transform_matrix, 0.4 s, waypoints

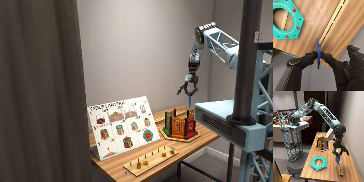R 910 -191 987, 6 4 -100, 66 75 7, 0, tips 0 -13 176, 30 99 175, 0 9 178, -30 99 174. Base. Camera -551 699 1377, 94 -26 -21, -27 -96 -2
matrix: -0.747 0.662 0.063 0.910 0.664 0.746 0.038 -0.191 -0.022 0.070 -0.997 0.987; gripper: 0.000; thumb: 0.000 -0.013 0.176; index: 0.030 0.099 0.175; middle: 0.000 0.009 0.178; ring: -0.030 0.099 0.174
base: 0.000 0.000 0.000

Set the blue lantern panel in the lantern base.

matrix: -0.969 0.247 0.024 0.830 0.248 0.968 0.047 -0.124 -0.012 0.051 -0.999 1.014; thumb: 0.000 -0.003 0.172; middle: 0.000 -0.006 0.170; ring: -0.030 0.096 0.176
